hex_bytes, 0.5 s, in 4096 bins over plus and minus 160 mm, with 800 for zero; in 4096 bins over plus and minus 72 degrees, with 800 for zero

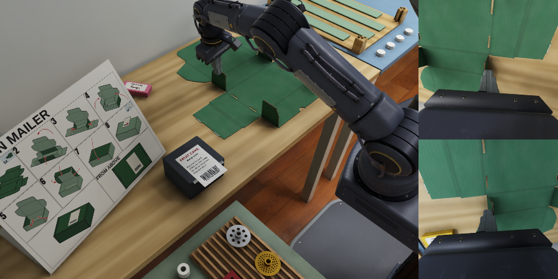R 215 728 1125, -11 99 -11, -73 -16 -67, 0. L 24 724 948, 12 99 11, -72 16 -67, 0. Base. Camera 808, 0 74 67, 100 0 0

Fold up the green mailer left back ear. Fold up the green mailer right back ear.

7FCA38A616F9800802FED7FB5C2A5D905804803FFF800800800
